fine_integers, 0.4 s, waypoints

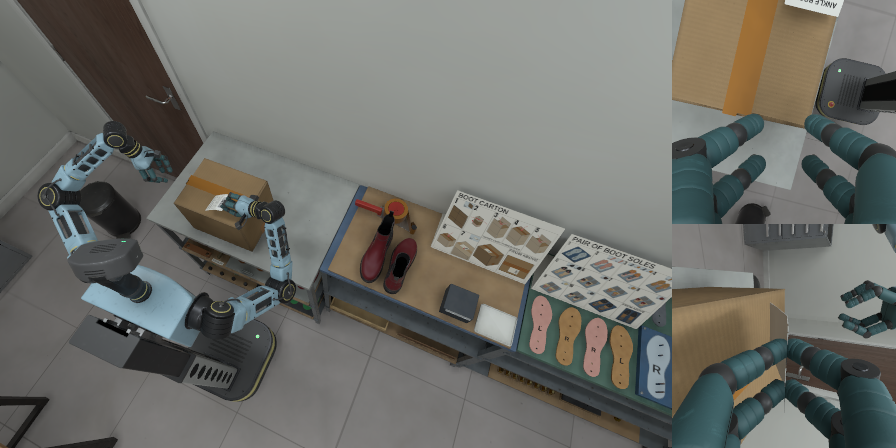R 462 -37 334, 1 93 -36, 0 36 93, 0, tips 18 -3 130, 19 7 130, -19 6 130, -19 -5 130. L 465 227 379, 6 -30 -95, -98 -22 0, 30, tips 19 23 131, 19 -23 131, -19 -23 131, -19 23 131. Base. Camera 1 -668 1482, 42 17 -89, 37 -93 0
46195,-3725,33392,65,25847,17630,0,1849,-283,13045,1857,738,13020,-1857,562,12998,-1857,-466,12957,46486,22743,37919,22826,-18286,3516,2988,1856,2310,13139,1857,-2298,13105,-1857,-2279,13084,-1857,2277,13121,0,0,0

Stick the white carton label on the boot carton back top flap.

46822,2008,31245,225,26958,15717,19,1846,1678,11867,1857,-2156,11122,-1857,-2124,11117,-1857,2000,11351,47033,19765,34217,26592,-15764,975,3012,1861,2332,13144,1857,-2334,13113,-1857,-2358,13154,-1857,2356,13132,2,8,0
